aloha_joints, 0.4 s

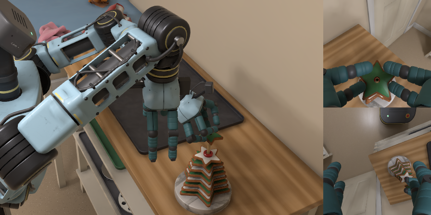R joints -17 145 50 75 140 -115 -60, 399 -260 369, 0 0 -100, 0 100 0, 112, tips 19 -66 131, 19 66 131, -19 66 131, -19 -66 131. L joints 115 7 -91 84 -106 68 -29, 563 -112 224, 68 -29 -67, -40 -92 0, 13, tips 19 15 107, 19 -13 105, -19 -25 110, -19 25 110. Torso joints 552. Base. Camera 310 -882 912, 12 78 -61, 99 -12 4
[2.012, 0.128, -1.591, 1.466, -1.844, 1.182, -0.512, 0.11, 0.019, 0.015, 0.107, 0.019, -0.013, 0.105, -0.019, -0.025, 0.110, -0.019, 0.025, 0.110, -0.295, 2.533, 0.865, 1.305, 2.451, -2.011, -1.048, 1.00, 0.019, -0.066, 0.131, 0.019, 0.066, 0.131, -0.019, 0.066, 0.131, -0.019, -0.066, 0.131, 0.552, 0.000, 0.000, 0.000]

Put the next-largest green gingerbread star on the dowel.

[2.008, 0.124, -1.592, 1.463, -1.854, 1.170, -0.509, 0.11, 0.019, 0.015, 0.106, 0.019, -0.013, 0.106, -0.019, -0.018, 0.107, -0.019, 0.018, 0.107, -0.295, 2.533, 0.866, 1.304, 2.452, -2.011, -1.048, 1.00, 0.019, -0.066, 0.131, 0.019, 0.066, 0.131, -0.019, 0.066, 0.131, -0.019, -0.066, 0.131, 0.552, 0.000, 0.000, 0.000]
